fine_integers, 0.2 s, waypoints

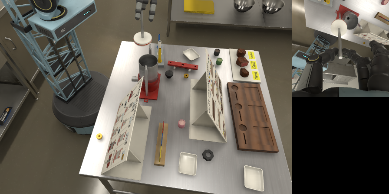R 615 102 504, -17 -18 -97, 67 -74 2, 7, tips 0 -17 175, 30 95 176, 0 13 177, -30 95 176. Base. Camera 1127 -638 1024, -33 48 -81, 84 54 -2
61491,10215,50447,28158,10788,-3466,679,0,-1676,17482,3034,9497,17601,0,1333,17738,-3034,9510,17645,0,0,0

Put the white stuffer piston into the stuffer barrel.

65580,7055,49668,28650,9552,-3438,0,0,749,16272,3034,9488,17608,0,-2397,15510,-3034,9500,17653,1,1,0
